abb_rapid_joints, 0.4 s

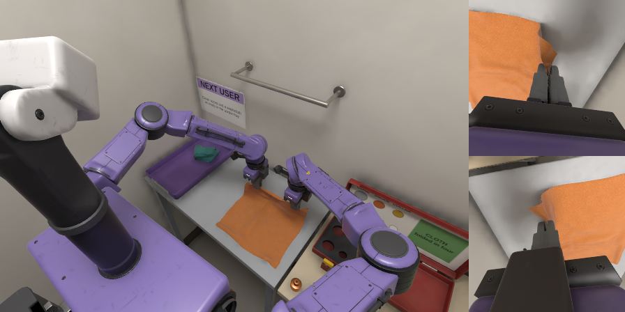R joints 90 28 77 85 62 90 -56, 556 -101 895, 6 -1 -100, -100 5 -6, 3. L joints 105 15 55 80 -51 -72 -17, 563 67 895, 6 -1 -100, 100 -6 6, 7. Torso joints 768. Base. Camera 34 -278 1638, 56 48 -68, 60 -80 -7
T_ROB_R: MoveAbsJ [90.3,27.9,76.6,84.8,61.9,89.6,-56.3], vmax, fine, tool0;
T_ROB_R: g_MoveTo 2.6;
T_ROB_L: MoveAbsJ [105.5,15.3,54.6,79.8,-50.9,-71.8,-17.5], vmax, fine, tool0;
T_ROB_L: g_MoveTo 7.3;
Set_torso [768.1];
Set_base [0.0,0.0,0.0];

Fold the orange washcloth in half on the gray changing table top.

T_ROB_R: MoveAbsJ [91.0,38.2,73.6,118.0,40.7,89.3,-28.2], vmax, fine, tool0;
T_ROB_R: g_MoveTo 1.9;
T_ROB_L: MoveAbsJ [118.6,22.2,46.1,115.8,-80.8,-56.8,12.4], vmax, fine, tool0;
T_ROB_L: g_MoveTo 4.7;
Set_base [0.1,0.0,0.0];
